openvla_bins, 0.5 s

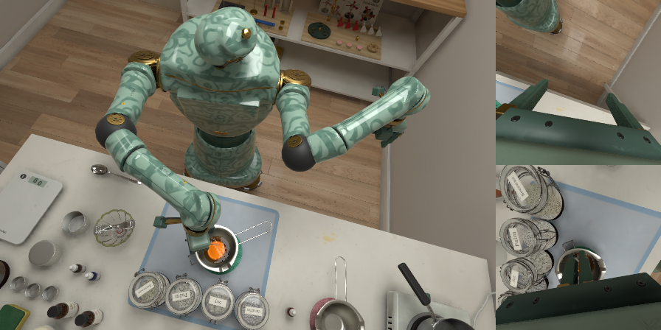R -156 214 743, -25 56 79, -31 -82 49, 5. L 367 -75 824, -9 44 90, 99 11 4, 110. Base. Camera 913, 9 -44 -89

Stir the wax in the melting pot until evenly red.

129 160 112 128 128 128 0 128 128 128 128 128 128 255 128 128 128
